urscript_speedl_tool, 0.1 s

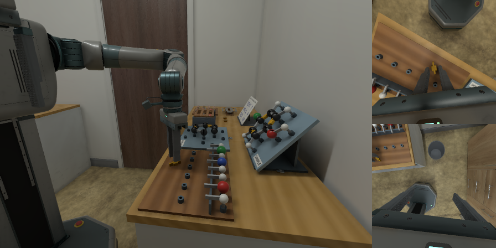R -300 49 260, 0 100 0, -42 0 -91, 128. L -47 299 590, 0 100 0, -47 0 88, 29. Base. Camera 337, -1 29 96, 100 2 0

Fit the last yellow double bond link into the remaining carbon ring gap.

speedl(in_tool([0.000, 0.000, 0.000, 0.00, 0.00, 0.00]), a=5) # right
rq_move(0) # right
speedl(in_tool([-0.001, 0.001, 0.040, 0.00, 0.00, -0.09]), a=5) # left
rq_move(197) # left
set_base([0.000, 0.000, 0.00])
